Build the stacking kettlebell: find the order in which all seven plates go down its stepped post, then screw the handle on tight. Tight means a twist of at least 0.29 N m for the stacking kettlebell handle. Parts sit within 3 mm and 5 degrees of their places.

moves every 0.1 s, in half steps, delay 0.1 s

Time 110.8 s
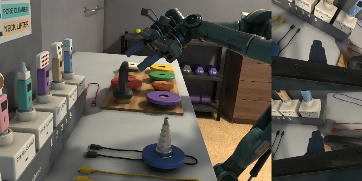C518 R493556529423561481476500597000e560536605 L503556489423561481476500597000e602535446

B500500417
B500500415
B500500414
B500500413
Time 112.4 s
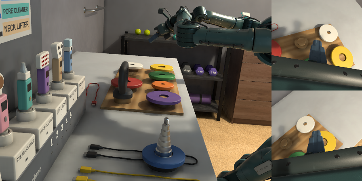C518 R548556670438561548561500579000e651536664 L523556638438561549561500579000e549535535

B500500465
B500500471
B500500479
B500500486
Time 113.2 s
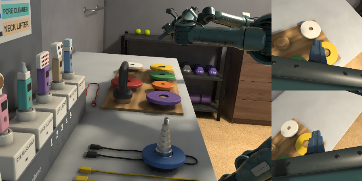C518 R563556683444561555570500572000e667536665 L534556653444561555570500571000e549535550

hold
R497518503 L497516503
R492536506 L494536507
R487562510500498500500 L491562510501498502500
R483576512 L490574513502498504500
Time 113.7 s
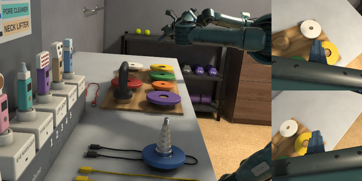C518 R562560683444562555570500571000e666537665 L533560654444561555570500571000e549537550

R484588513 L488584514
R481588512500498500500 L487586514501498502500
R481590512 L487588514502498504500
R481588512 L489586516
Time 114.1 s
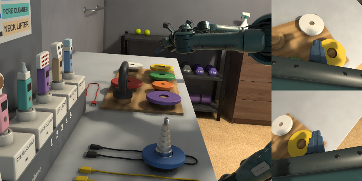C518 R559577686443562555569499572000e665546663 L531576657442560555569500573000e551545552

R483584512501498502500 L488582514502498504500
R484578509 L490576511
R490562507 L495560509e514514513
R493544499 L501542508e509498511
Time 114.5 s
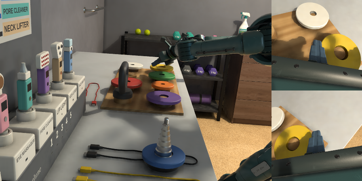C518 R555595688442561554568500573000e662554660 L528593660440558555568501573000e555554555

R492524491498498501500 L507522510502502499500e507494510
R488510481498496501500 L517512514504504498500
R483500477497494503500 L528506520503506497500
R476496465496492506500 L538502527503510497500
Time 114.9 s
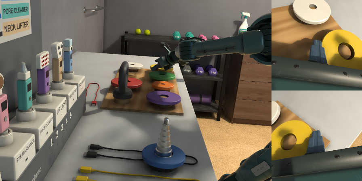C518 R554601688442561554568500574000e660557658 L528599661440557556568501573000e557553557

R475488463 L541494528
R474478461495490504500 L541482528
R478454459495490504500e493476505 L543458525505508496500
R481426456e500466511 L546430521
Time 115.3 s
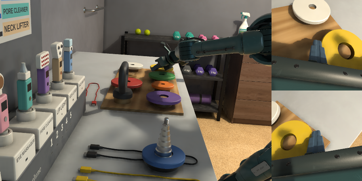C518 R554600688442561554568499574000e660557658 L529599661440558555569501573000e556553556

R489400450e504460515 L552404515
R494392441e509458516 L554394505
R501386436e512454517 L556388500
R505382435 L559382496
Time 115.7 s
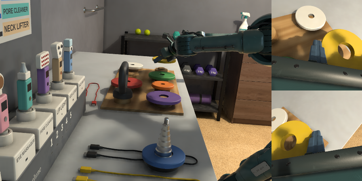C518 R556586686443562554568499573000e663549661 L531585659440559555568501573000e553546554

R508386433496490506500 L560386494
R509390435 L558392493506508498500e492450492
R504412439 L553412497e496454500
R499432446 L546432502
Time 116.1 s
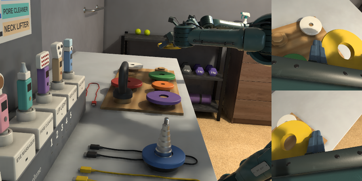C518 R562565680443562554568499573000e667539665 L537564653441559555569501573000e549537550

R491462454 L539462509
R483472461
L532488519
hold
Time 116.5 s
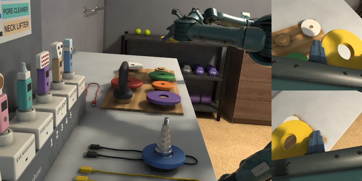C518 R564558677443562554568499573000e668537665 L539556650441559555569501573000e548532548

hold
B499502505
B498504514
B496507525
B494510534
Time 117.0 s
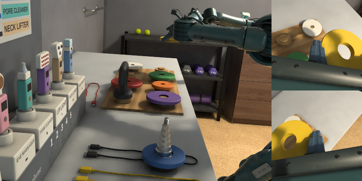C518 R562558675442562553567499574000e665537665 L538557648440559554568501574000e548532546

B492513543
B491516553
B490518561
B488520567
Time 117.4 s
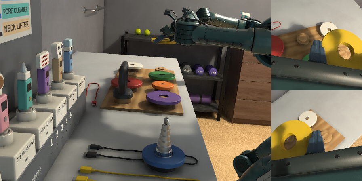C518 R546558656436562545557499582000e649537658 L525557626434559547558501581000e547532526

B487521573
B486522577
B485524582
B485525584
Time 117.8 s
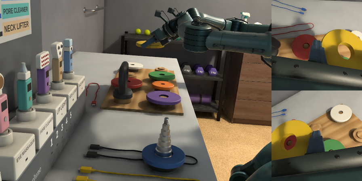C518 R523558619428562531539499592000e624537642 L509557585426559532540501592000e551532492

B485525584
B485524584
B485523581
B485523579
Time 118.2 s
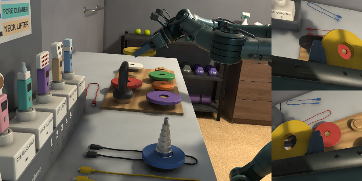C518 R507558570423562513516499599000e599537617 L501557533420559513517501599000e565532454

B486522574
B488521570
B489518564
R513488464493490503500 B490516555
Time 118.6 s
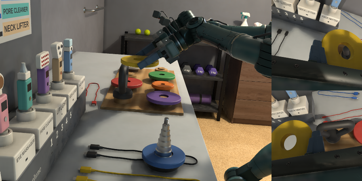C518 R503558524422562496494499600000e583537590 L506557487419559495495501600000e586532423

B492514547
B494511538
B495508529
B497505518
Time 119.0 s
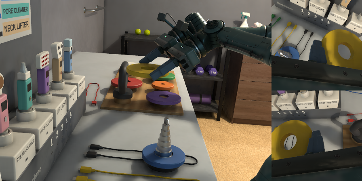C518 R506558494423562485479499598000e576537571 L514557458421559484481501598000e602532406

B499503508
hold
hold
hold
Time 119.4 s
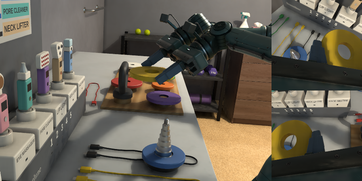C518 R507558487424562482476499597000e574537567 L516557451421559481477501597000e606532403

hold
hold
R525492448 L508492518
R532498427 L514498498503506503500
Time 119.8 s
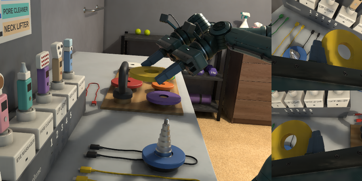C518 R507558487424562482476499597000e574537567 L516557451421559481477501597000e606532403

R540508402494488501500 L523508473
R545516387 L525514457504506505500
R547522377492488501500 L530520448504506505500
R548526375492488501500 L531524445503504503500
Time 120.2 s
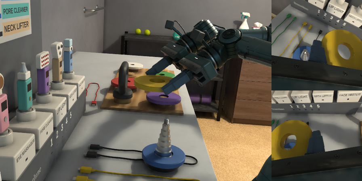C518 R512563474424562481475499597000e573539558 L521561438421558480476501597000e612535394

R547530377492488501500 L530528448
R546532384492488501500 L526528454506506504500e548514455
R542524401 L520520472506506504500e540506466
R536514421 L514512492
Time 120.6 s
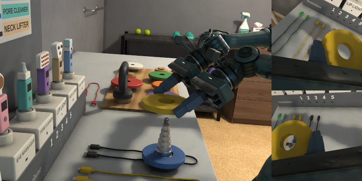C518 R517571456424562479473499596000e574542542 L527569420422558478474501596000e623539381

R530502443 L506500513
hold
hold
L497486538
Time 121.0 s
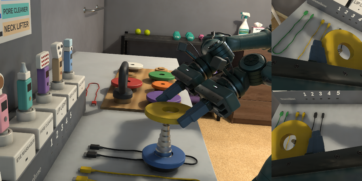C518 R518574451424562479473499596000e575544536 L528572416422558477473502596000e628540378

hold
R519492468 L494490537
R514500466493490499500 L492498536
R511514465 L487512536
R510532463 L487532536
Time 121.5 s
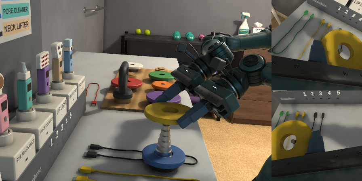C518 R518575451424562479473499596000e575545536 L528573416422559477473502596000e627540378

R515548463 L490548537
R519560463492490501500e509528490 L492558538
R522560464e506516489 L496556541
R523552466e505510487 L497550543
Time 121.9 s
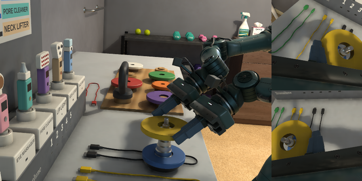C518 R516586450424562479472499596000e576550535 L526584415422559477472502596000e627546379

R523540466e506514484 L497540543
R522526464e507514486 L497526543
R522516464e505510487 L496514541
R522510464e504502489 L495508544
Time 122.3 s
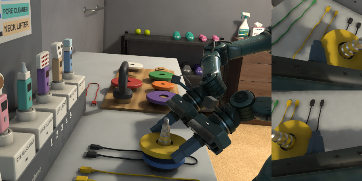C518 R516598450424561479472499596000e577552534 L526596415422559476472502596000e627551381

R524508464e503498488 L494506542
R521502463e503492486 L494500542
R524496464e502492488 L497494543
hold
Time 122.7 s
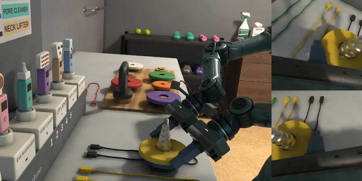C518 R516601450424561478472499596000e577552533 L526599415422558476472502596000e627552381

L495492544508512503500
hold
hold
R520498470494492496500 L495492535503510503500
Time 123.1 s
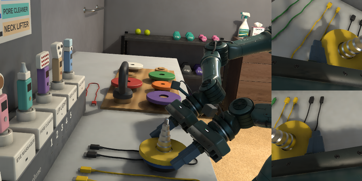C518 R516601450424561478472499596000e577551533 L526599415422558477472501596000e627553381

R515498478495494498500 L497490528
R508494492497498499500 L498486512503506501500
R501484506499500498500 L501476497501502502500
R497454512 L502446488
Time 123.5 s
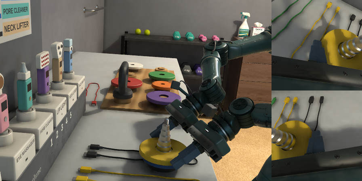C518 R516601451424561479472499596000e577551533 L526599415422559477473501596000e627553381

R495424518 L504422485e508460483
R496410517500500500500 L502408495e504450485
R500408524500502500500 L503408507
R507426547500504500500 L505426533499502498500
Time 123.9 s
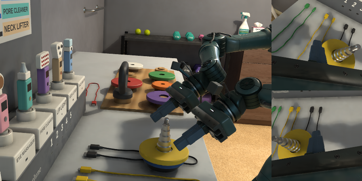C518 R515585454424561478472500596000e575545538 L527583413421558478473501596000e629546378

R512450573500506500500 L506452560499504498500
R515476596500506500500e494484592 L507478591501506497500
R516494608502508499500e500490602 L508496605501508497500
R519504616501508497500e507492602 L507506612501508497500
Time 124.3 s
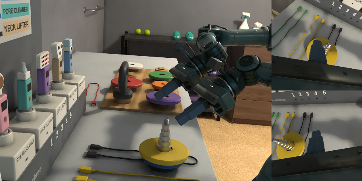C518 R519576470423561481476500597000e573539551 L529574428422559480476501597000e624541381

R519508616501508497500 L508510614501508497500
R518512618499508498500 L508512614501508497500
R518514617499508498500 L507512612501508497500e452504564
R518514617502510499500 L505514613501508497500e452502571
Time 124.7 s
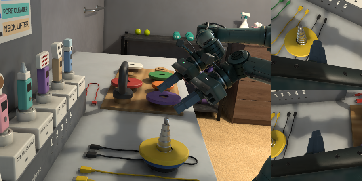C518 R523578494423562485481500598000e576538573 L531576451422561485482501598000e614543392

R518516617502510499500 L506516615501508497500
R518520617501508497500 L507520612501508497500
R517520615501508497500e559498592 L504520611501508497500
R517520615501508497500e565494585 L505522613501508497500
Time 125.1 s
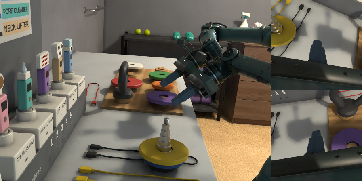C518 R527581518423563490487500599000e585539594 L532580475422562490488501599000e605545408

R516522613499508498500e572494580 L505522613502508499500
R516524613500508500500 L507524612502508499500
R515526611502508499500 L506528611501508497500e483490592
R517530610501508497500 L506532609501508497500e488488594
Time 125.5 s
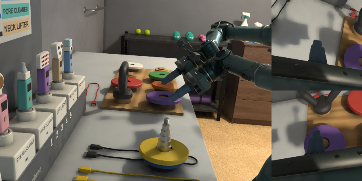C518 R531585542423564495493500600000e601538611 L534585498423563495493500600000e599548427

R515528605499508498500 L505528602499508498500
R513526586 L506528585501506497500
R509520561500504500500 L505520561502504499500
R505512531 L503512532
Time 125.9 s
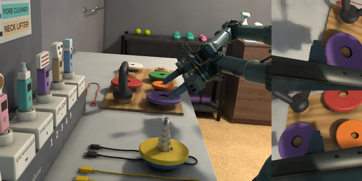C518 R534591561424564498497500600000e617537621 L535591518424565498497500600000e599548445

L500504511500502500500
hold
R500500500
R500502500
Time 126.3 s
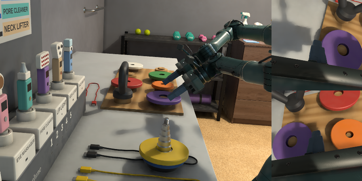C518 R534592564423564498498500600000e620537623 L535592520424565499498500600000e599549449

R493512499 L494508501
R488524497502502499500 L485516500499500503500
R487536495 L484526503
R490538491 L487530506
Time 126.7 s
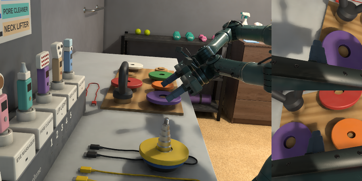C518 R533595563424565500499500600000e618538622 L533594520423564498498501600000e599549450

R494530492 L495526509500502500500
R499518487497498499500 L500518511
R502508480497494499500 L504506520503504501500
R504498470496492500500 L508498529504506500500
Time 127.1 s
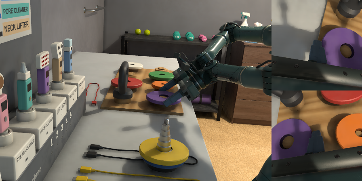C518 R532601561424565499498500600000e615540620 L532599522423564499499501600000e600552453

R505492465494492501500 L510492533506508499500
R505484461 L513484536506510499500
R502470460 L514468533
R500452454494490502500 L514452527
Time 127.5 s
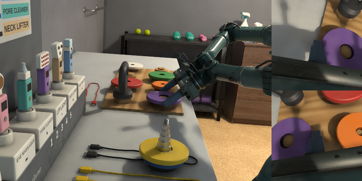C518 R532600561425566499498500600000e615540620 L532598522423564498498501600000e600552453

R498440435493488503500 L514442507507508501500
R498440414493486503500e463490479 L511440484
R492442390493486503500 L507442460507506501500
R490446376493486503500 L506448443507506501500
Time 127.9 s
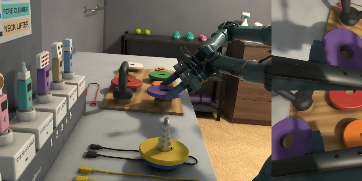C518 R531592554425566497496499600000e612539618 L531589515423564497497501600000e599548447

R491450367493484503500 L506452434507504501500
R490452365493484505500e423498433 L506452432508504503500
R492452364493484505500e423494422 L505452430508504503500
R492452364493484503500e428490420 L502454429507504501500
